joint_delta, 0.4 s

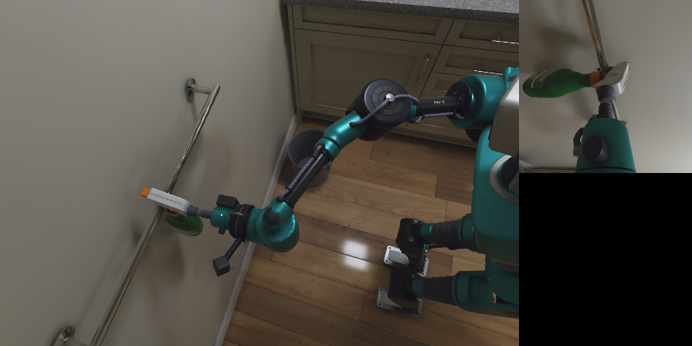R joints 130 -19 -96 52 -157 68 -2, 617 200 1128, 100 5 -6, 6 0 100, 40. Torso joints 411. Camera 331 323 1710, 27 -36 -89, -93 -32 -16

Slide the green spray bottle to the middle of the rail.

R527534508609538568510500
